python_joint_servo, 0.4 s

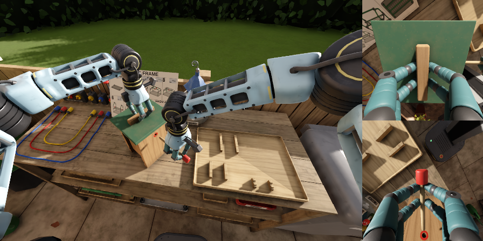R joints 117 3 -122 97 -63 59 118, 401 36 190, 0 0 -100, -78 62 0, 5, tips 18 -11 130, 19 10 131, -19 10 131, -19 -10 131. L joints 96 41 -91 89 -87 93 -80, 525 194 259, 1 1 -100, -61 -79 -1, 15, tips 19 16 130, 19 -16 130, -19 -16 130, -19 16 130. Torso joints 813. Base. Head 4 47. Camera 135 7 652, 68 5 -73, 7 -100 0
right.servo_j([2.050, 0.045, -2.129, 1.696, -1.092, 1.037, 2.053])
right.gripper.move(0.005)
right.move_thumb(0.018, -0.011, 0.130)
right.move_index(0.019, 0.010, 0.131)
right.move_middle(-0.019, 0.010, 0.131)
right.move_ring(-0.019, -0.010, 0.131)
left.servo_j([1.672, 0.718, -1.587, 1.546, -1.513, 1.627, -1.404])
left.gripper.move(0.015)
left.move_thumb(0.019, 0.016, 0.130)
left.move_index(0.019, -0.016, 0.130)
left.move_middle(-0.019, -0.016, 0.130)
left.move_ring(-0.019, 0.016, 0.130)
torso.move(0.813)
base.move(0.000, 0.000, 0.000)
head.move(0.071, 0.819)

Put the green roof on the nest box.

right.servo_j([2.051, 0.045, -2.129, 1.697, -1.093, 1.037, 2.054])
right.gripper.move(0.000)
right.move_thumb(0.018, -0.004, 0.127)
right.move_index(0.019, -0.001, 0.127)
right.move_middle(-0.019, -0.002, 0.125)
right.move_ring(-0.019, 0.005, 0.125)
left.servo_j([1.642, 0.722, -1.599, 1.556, -1.535, 1.595, -1.400])
left.gripper.move(0.001)
left.move_thumb(0.019, -0.004, 0.121)
left.move_index(0.019, 0.016, 0.111)
left.move_middle(-0.019, 0.016, 0.110)
left.move_ring(-0.019, -0.016, 0.111)
